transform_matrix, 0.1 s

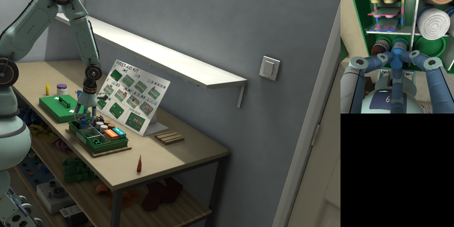R 314 -42 77, -8 12 -99, -51 -86 -7, 17, tips 0 -17 147, 14 7 147, -14 8 146. Base. Camera -406 -1406 779, 63 68 -38, 77 -63 14
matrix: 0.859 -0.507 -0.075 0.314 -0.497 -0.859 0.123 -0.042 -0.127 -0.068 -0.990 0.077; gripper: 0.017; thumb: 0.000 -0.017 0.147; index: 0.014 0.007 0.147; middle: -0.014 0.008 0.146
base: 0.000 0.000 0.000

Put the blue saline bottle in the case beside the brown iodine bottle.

matrix: 0.859 -0.507 -0.073 0.314 -0.497 -0.859 0.122 -0.043 -0.125 -0.069 -0.990 0.074; gripper: 0.001; thumb: 0.000 -0.010 0.144; index: 0.007 0.001 0.143; middle: -0.008 0.004 0.143
